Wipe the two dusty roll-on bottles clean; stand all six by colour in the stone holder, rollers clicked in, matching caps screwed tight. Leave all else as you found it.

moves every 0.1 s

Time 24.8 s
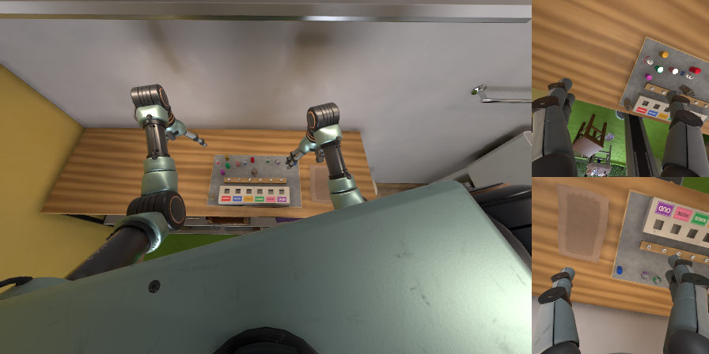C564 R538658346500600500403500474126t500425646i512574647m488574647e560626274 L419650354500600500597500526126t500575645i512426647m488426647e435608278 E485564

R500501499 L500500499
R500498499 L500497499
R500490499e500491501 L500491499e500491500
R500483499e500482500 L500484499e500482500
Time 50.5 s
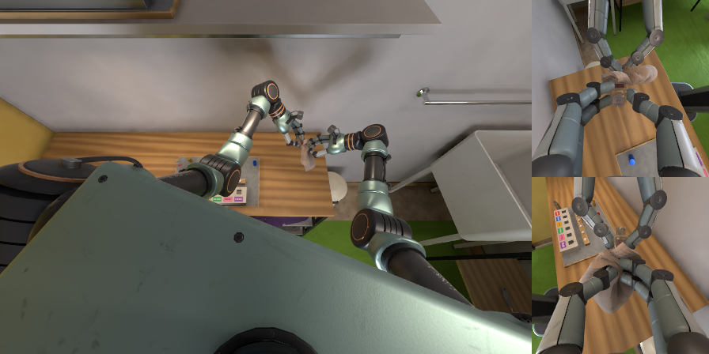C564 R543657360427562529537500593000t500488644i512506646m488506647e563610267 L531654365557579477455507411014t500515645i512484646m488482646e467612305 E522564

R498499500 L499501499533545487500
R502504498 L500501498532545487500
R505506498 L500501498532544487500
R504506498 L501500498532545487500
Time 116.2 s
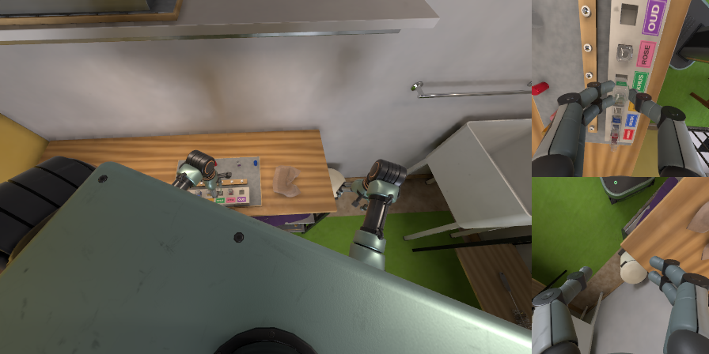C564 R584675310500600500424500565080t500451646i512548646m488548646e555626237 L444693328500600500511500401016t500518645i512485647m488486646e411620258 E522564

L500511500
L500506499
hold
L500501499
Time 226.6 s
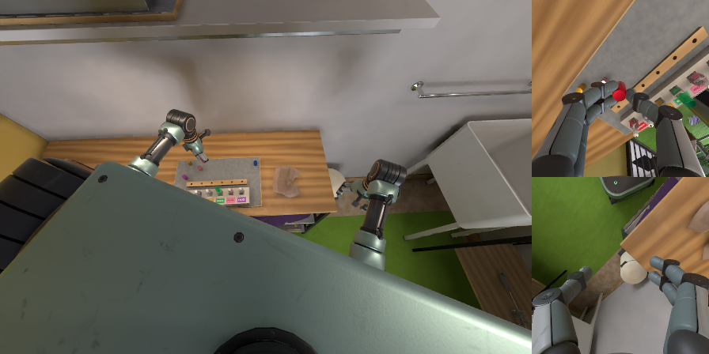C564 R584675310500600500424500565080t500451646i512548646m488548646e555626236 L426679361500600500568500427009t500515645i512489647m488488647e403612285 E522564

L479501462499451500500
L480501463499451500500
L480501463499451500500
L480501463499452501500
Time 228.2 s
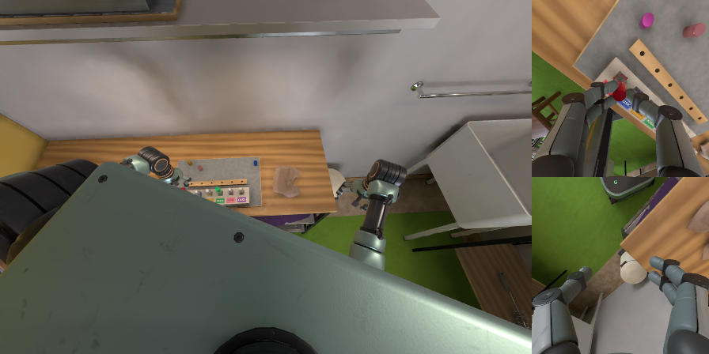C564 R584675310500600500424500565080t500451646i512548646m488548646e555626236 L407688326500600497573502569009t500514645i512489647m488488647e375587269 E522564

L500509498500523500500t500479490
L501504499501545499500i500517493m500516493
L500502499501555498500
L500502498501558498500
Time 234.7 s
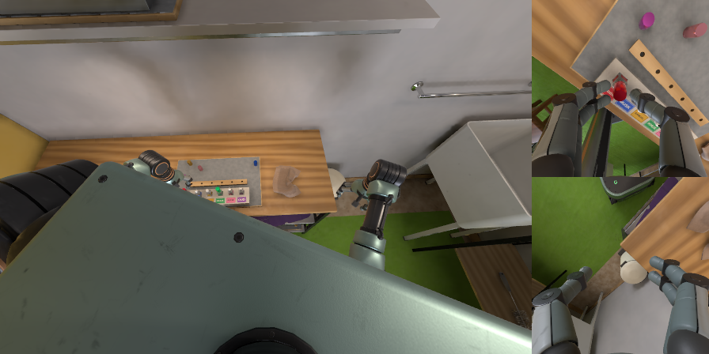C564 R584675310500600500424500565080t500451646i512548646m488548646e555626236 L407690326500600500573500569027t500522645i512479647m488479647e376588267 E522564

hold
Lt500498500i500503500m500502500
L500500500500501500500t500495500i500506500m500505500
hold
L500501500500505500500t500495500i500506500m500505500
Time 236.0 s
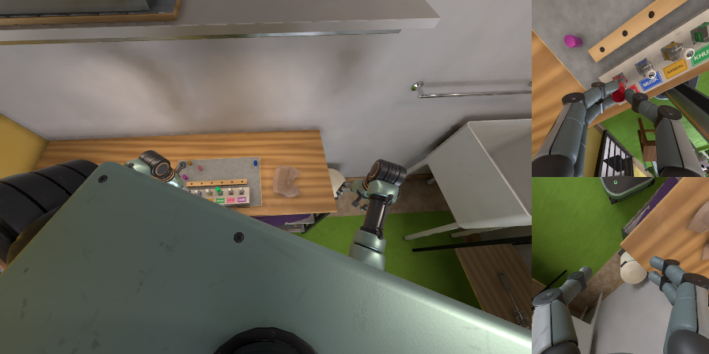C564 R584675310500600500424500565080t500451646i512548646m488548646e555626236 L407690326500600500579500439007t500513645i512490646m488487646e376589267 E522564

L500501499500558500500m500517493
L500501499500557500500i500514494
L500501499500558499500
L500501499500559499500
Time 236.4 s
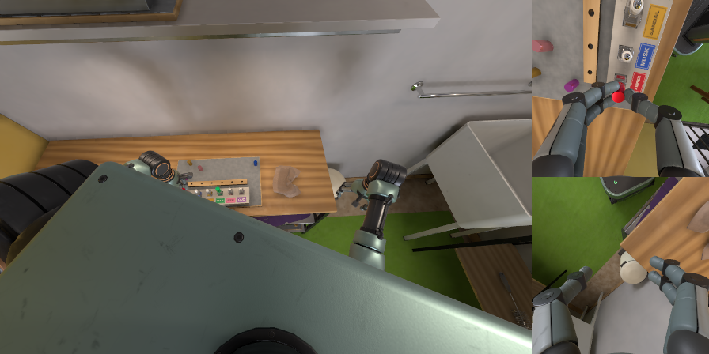C564 R584675310500600500424500565080t500451646i512548646m488548646e555626236 L407690326500600500517500402007t500513644i512490646m488487646e376589267 E522564

L499500500500559500500
L500500500500558500500
L500501500500559500500
L500501499500559500500
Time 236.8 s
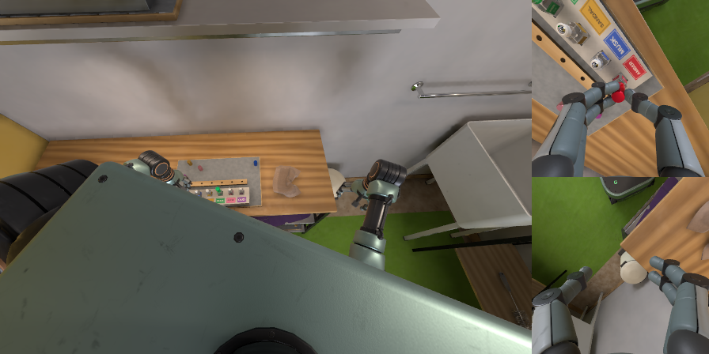C564 R584675310500600500424500565080t500451646i512548646m488548646e555626236 L407690326500600500428500431007t500513644i512490646m488487646e376588267 E522564

L500501499500557500500
L500501500500557500500
L500501500500559500500
L500501500500559500500
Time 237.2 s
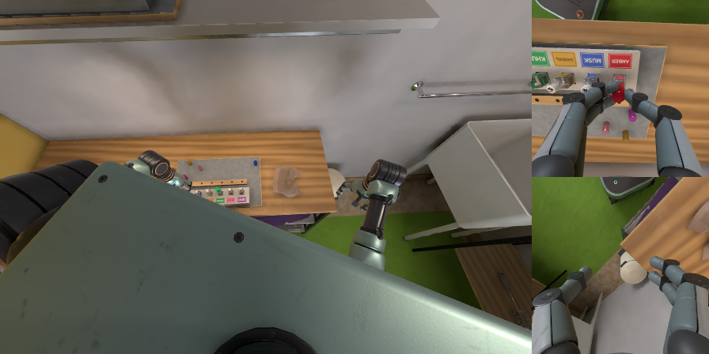C564 R584675310500600500424500565080t500451646i512548646m488548646e555626236 L407690326500600500400500507007t500513644i512490646m488487646e376589267 E522564

L500501500501559500500
L501501500501558500500
L501501500500558500500
L501501500500558500500
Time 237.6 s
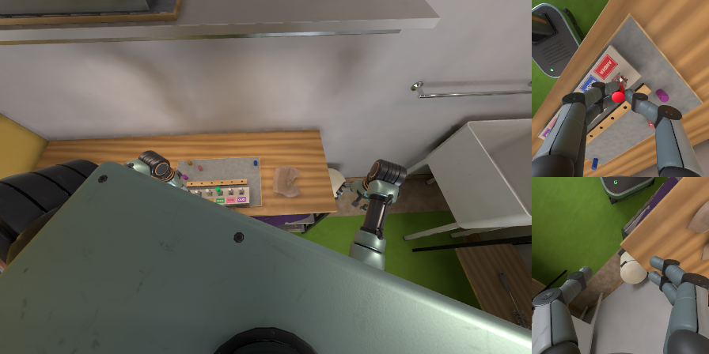C564 R584675310500600500424500565080t500451646i512548646m488548646e555626236 L407690326500600500440500580007t500513644i512490646m488487646e376589267 E522564

L500501500500559500500
L500501499501558501500i500513495m500518492
L501501499501556500500
L501501499500538500500
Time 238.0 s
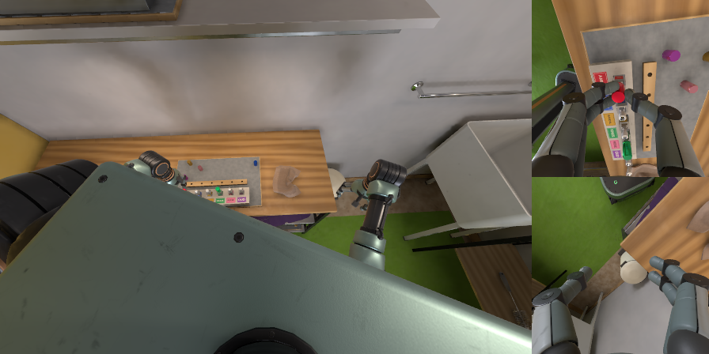C564 R584675310500600500424500565080t500451646i512548646m488548646e555626236 L407690326500600500520500598007t500513645i512490646m488487646e376589267 E522564

L500501500500517500500
hold
hold
Lt500484492i500511495m500515493
Lt500493497i500505498m500507497
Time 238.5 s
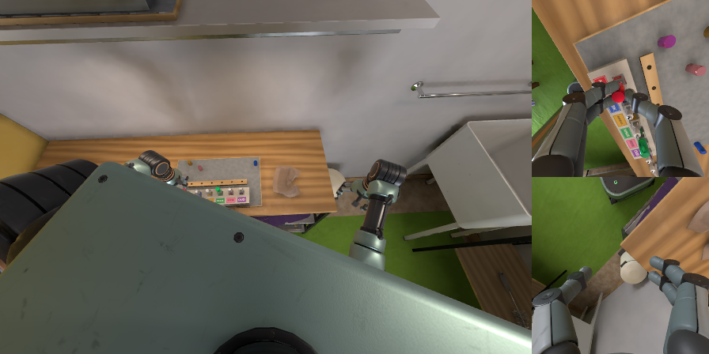C564 R584675310500600500424500565080t500451646i512548646m488548646e555626236 L407690326500600500535500594007t500513645i512490646m488487646e377589267 E522564

Lt500501500i500499500m500499500
L501501499500496500500t500502500i500498500m500498500
L501501499500476500500t500502500i500497500m500497500
L500500499500455500500t500503500i500496500m500496500
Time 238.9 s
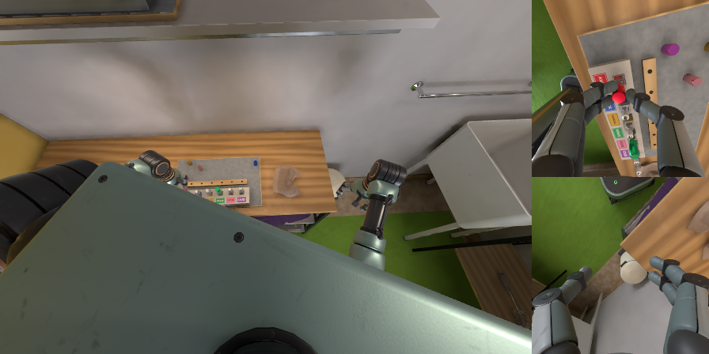C564 R584675310500600500424500565080t500451646i512548646m488548646e555626236 L407690326500600500511500599013t500516645i512488646m488484646e377589267 E522564

L499500499500445500500t500507500i500490500m500494500
L499501499500443500500t500507500
L500501499500442500500t500504500m500497500
L500500499500443500500
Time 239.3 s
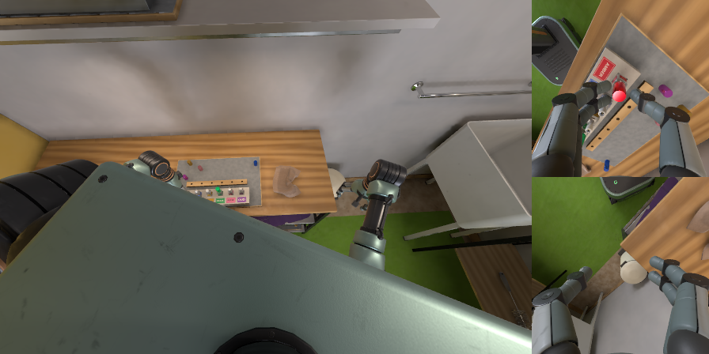C564 R584675310500600500424500565080t500451646i512548646m488548646e555626236 L407690326500600500433500574026t500522645i512479646m488479647e376589267 E522564

L500500499500442500500i500499500
L500501499500443500500
L501501499500442500500
L501500499500441500500
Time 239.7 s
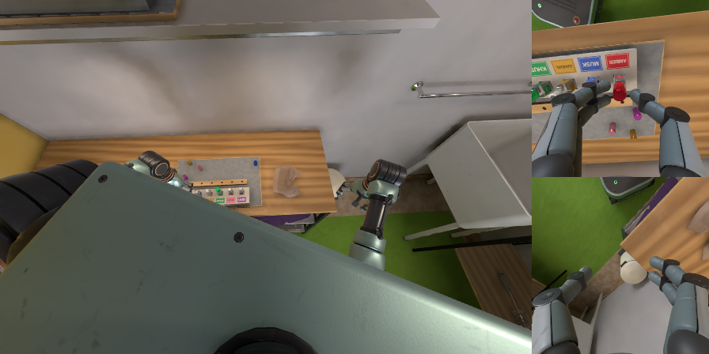C564 R584675310500600500424500565080t500451646i512548646m488548646e555626236 L407690326500600500400500499026t500522645i512479646m488479647e376589267 E522564

L500500499500443500500
L500501499500443500500
L500501499500453500500
L501500499500474500500
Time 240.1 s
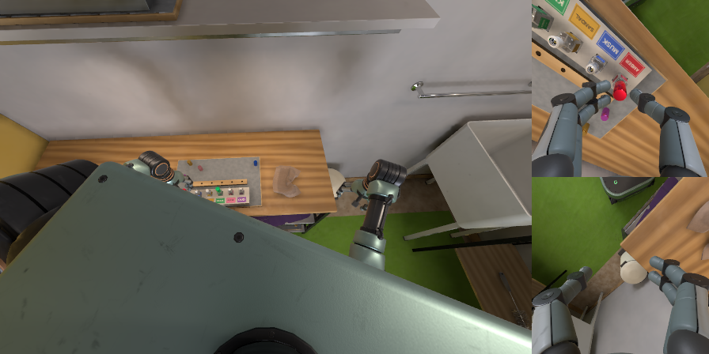C564 R584675310500600500424500565080t500451646i512548646m488548646e555626236 L407690326500600500426500432026t500522645i512479646m488479647e376589267 E522564

hold
L500501499
L500501499500500500500
L500501499t500496500i500504500m500505500
hold
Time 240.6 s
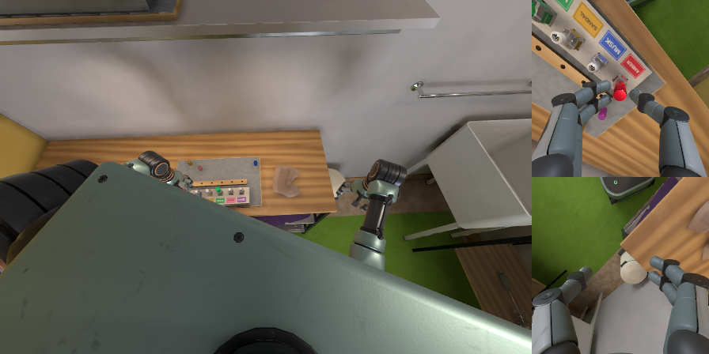C564 R584675310500600500424500565080t500451646i512548646m488548646e555626236 L407690326500600500428500431025t500521645i512479646m488480647e376588267 E522564

Li500504500
Lt500496500i500504500m500505500
Lt500496500i500504500m500505500
Li500504500m500505500
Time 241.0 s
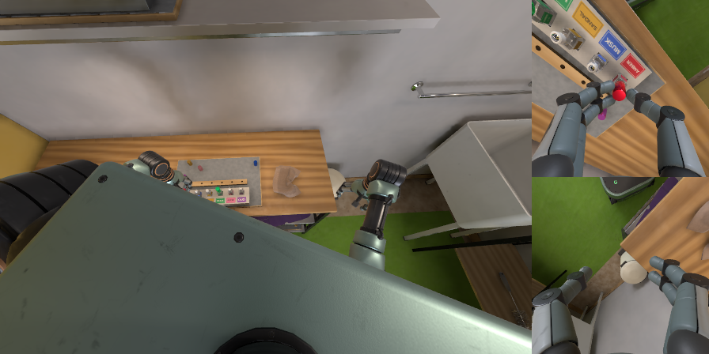C564 R584675310500600500424500565080t500451646i512548646m488548646e555626236 L407690326500600500428500431015t500516645i512484646m488486647e376588267 E522564

Lt500496500i500504500m500505500
Lt500501500i500504500m500501500
Li500505500m500500499
Lt500490496i500506497m500508496
Lt500478490i500513494m500517493
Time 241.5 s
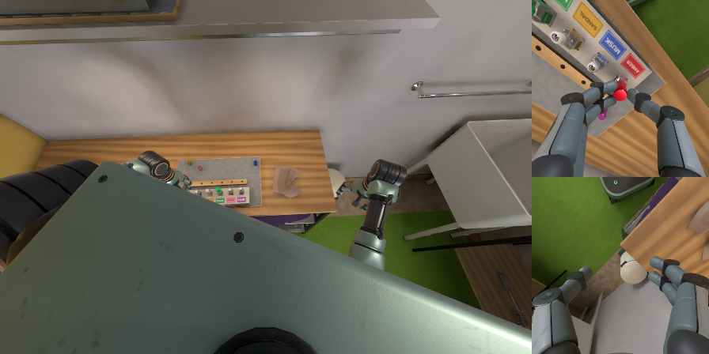C564 R584675310500600500424500565080t500451646i512548646m488548646e555626236 L407690326500600500428500431011t500517645i512488647m488488646e376588267 E522564

Lt500476489i500514493m500517493
hold
Lt500480490i500516493
hold
hold
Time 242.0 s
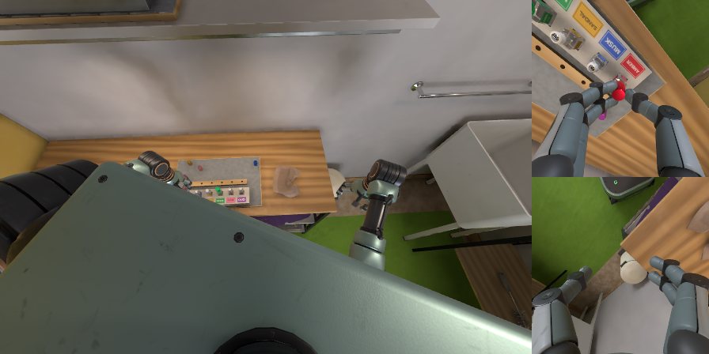C564 R584675310500600500424500565080t500451646i512548646m488548646e555626236 L407690326500600500428500431007t500513645i512488646m488490646e376588267 E522564

L500501500500524500500
L500501500500547500500
L500501500500558500500t500479489i500517492m500516493
L500501500500558500500t500475486i500521490m500519491
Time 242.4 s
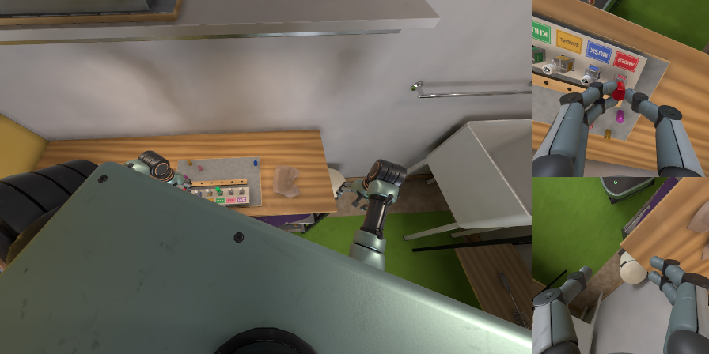C564 R584675310500600500424500565080t500451646i512548646m488548646e555626236 L407690326500600500402500478007t500513645i512488646m488490646e376589267 E522564

L500501500500558500500t500473484i500523488m500522489
L500501500500558500500
L500501500500558500500
L500501499500559500500
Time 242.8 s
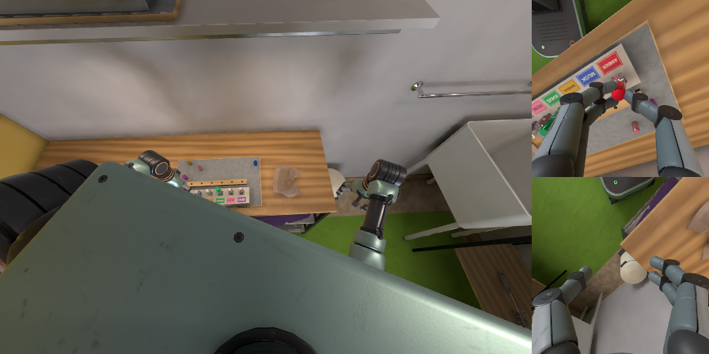C564 R584675310500600500424500565080t500451646i512548646m488548646e555626236 L407690326500600500419501559006t500513644i512488646m488491646e376589267 E522564

L500501499501544500500
L500501499501521501500i500525487m500518490
L500501499500506501500t500476486i500530485m500507496
L500501499500501500500t500479489i500528487m500504499
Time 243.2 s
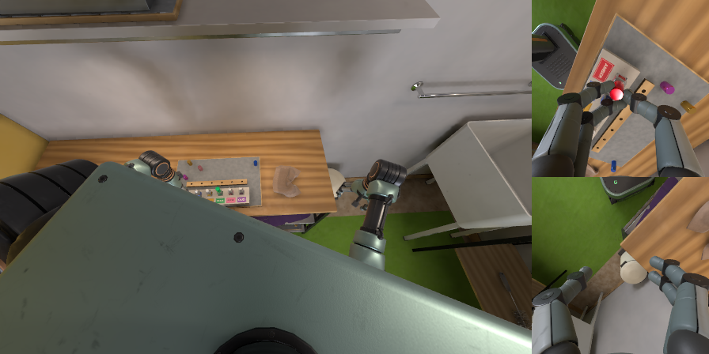C564 R584675310500600500424500565080t500451646i512548646m488548646e555626236 L407690326500600500449500586000t500510643i512484647m488503640e377589267 E522564

Lt500485493i500524490m500499502
Lt500482491i500526488m500501500
Lt500480489i500527487m500503498
Lt500490495i500514495m500501499
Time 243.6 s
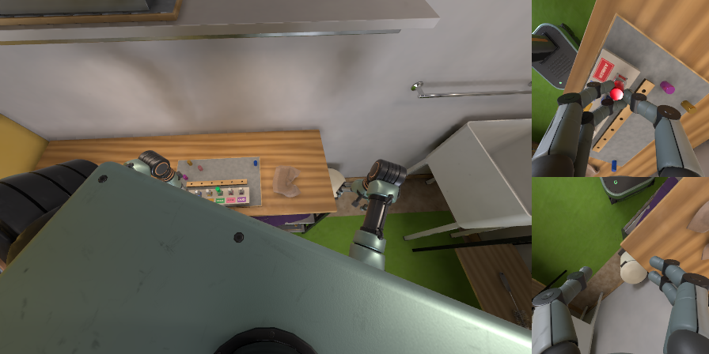C564 R584675310500600500424500565080t500451646i512548646m488548646e555626236 L407690326500600500449500586000t500510643i512484647m488503641e376589267 E522564

Lt500501500i500501500m500499500
Lt500502500i500499500m500498500
Lt500503500i500498500m500496501
L500501500t500503500i500497500m500495501
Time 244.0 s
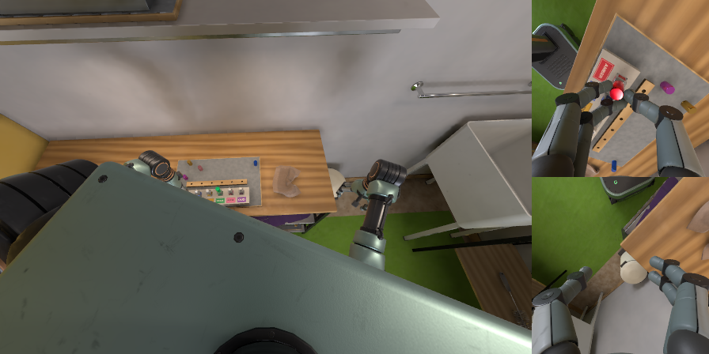C564 R584675310500600500424500565080t500451646i512548646m488548646e555626236 L407690326500600500449500586004t500513644i512481647m488503640e376589267 E522564

Lt500509501i500492499m500481504
Lt500510501i500491499m500473505
Li500491498m500469505
Lt500505501i500498500m500475504
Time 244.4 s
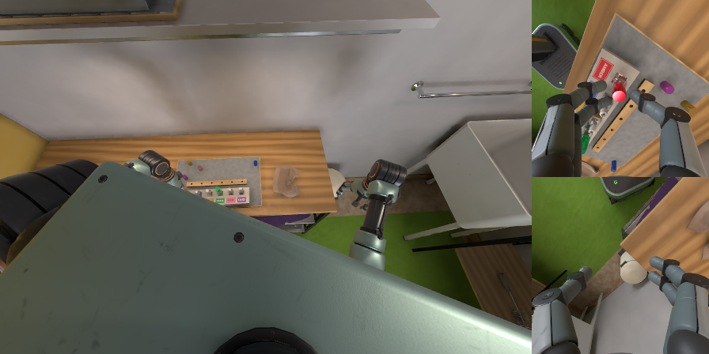C564 R584675310500600500424500565080t500451646i512548646m488548646e555626236 L407690326500600500448500586031t500523645i512472646m488476645e376589267 E522564

Li500503500m500491502
Lt500502501m500502501
Lm500506500
Lm500505500
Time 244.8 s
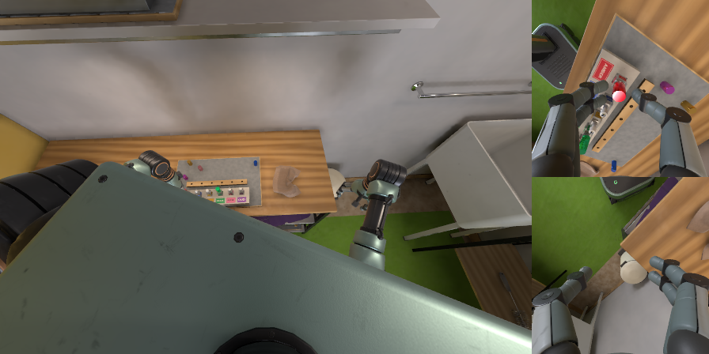C564 R584675310500600500424500565080t500451646i512548646m488548646e555626236 L407690326500600500449500586033t500525646i512476646m488474646e376589267 E522564

hold
L500492500500498500500
L499479501500494500500
L498478506500480500500
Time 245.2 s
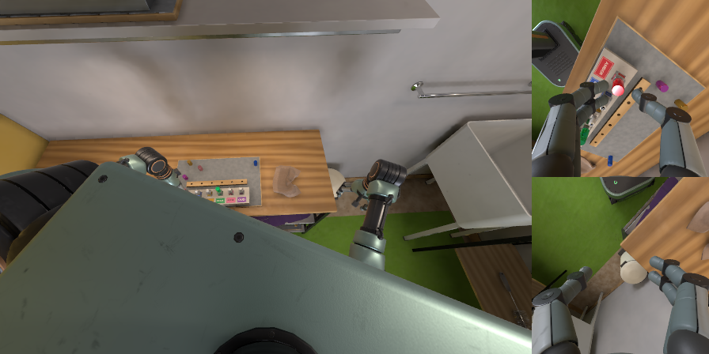C564 R584675310500600500424500565080t500451646i512548646m488548646e555626236 L406685327500600500443500582032t500525646i512476646m488476646e373583270 E522564

L496486512500461500500
L494494516500449500500
L493498517500445500500
L493500517500445500500
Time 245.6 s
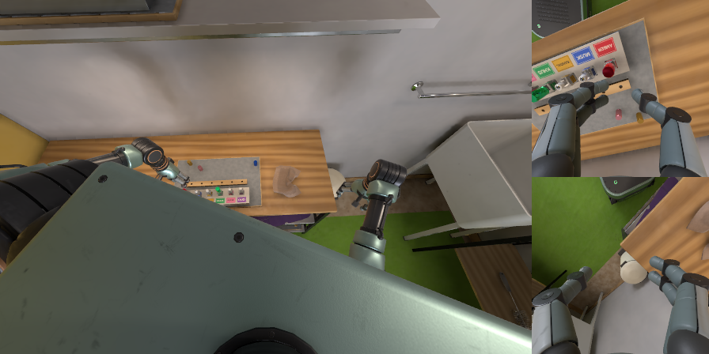C564 R584675310500600500424500565080t500451646i512548646m488548646e555626236 L404682334500600500402500522032t500525646i512476646m488476646e372579275 E522564

L493501517500445500500
L493501517500446500500
L493501517500446500500
L493500517500445500500
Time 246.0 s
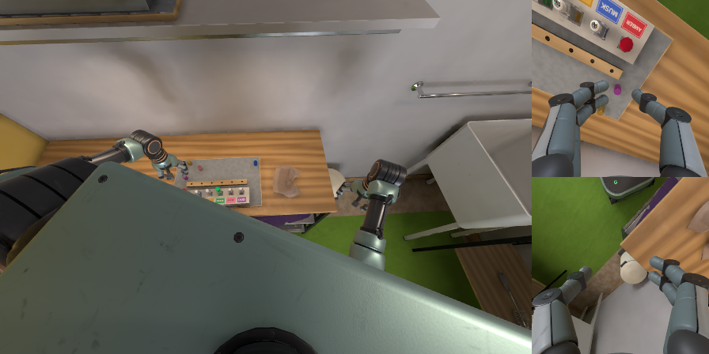C564 R584675310500600500424500565080t500451646i512548646m488548646e555626236 L401682340500600499412500453032t500525646i512476646m488476646e375585277 E522564

L493500516501446500500
L493502516501445501500
L493505517500445501500
L494517513500456500500
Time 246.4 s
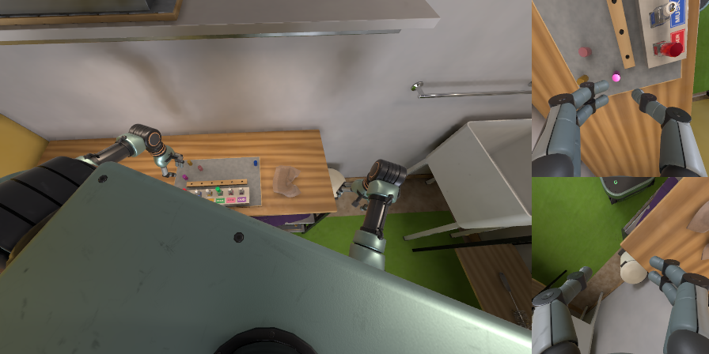C564 R584675310500600500424500565080t500451646i512548646m488548646e555626236 L397683349500600500481500402032t500525646i512476646m488476646e379591279 E522564

L496534508501473500500
L499540503501488500500
L501534500
L501521499
